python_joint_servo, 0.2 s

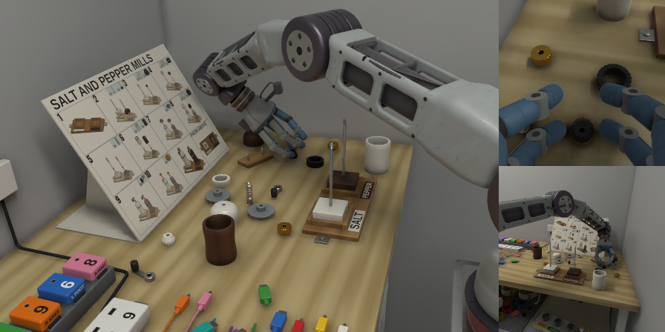R joints 33 69 46 -31 101 -130, 754 -454 884, -72 -13 -68, -19 98 0, 31, tips 19 -24 147, 18 23 146, -18 23 147, -18 -23 147. Torso joints 381. Base. Camera 435 616 1376, 34 -83 -44, -93 -36 -6
arm.servo_j([0.580, 1.204, 0.800, -0.542, 1.769, -2.270])
arm.gripper.move(0.031)
arm.move_thumb(0.019, -0.024, 0.147)
arm.move_index(0.018, 0.023, 0.146)
arm.move_middle(-0.018, 0.023, 0.147)
arm.move_ring(-0.018, -0.023, 0.147)
torso.move(0.381)
base.move(0.000, 0.000, 0.000)

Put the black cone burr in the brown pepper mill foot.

arm.servo_j([0.580, 1.220, 0.796, -0.540, 1.757, -2.263])
arm.move_index(0.018, 0.024, 0.147)
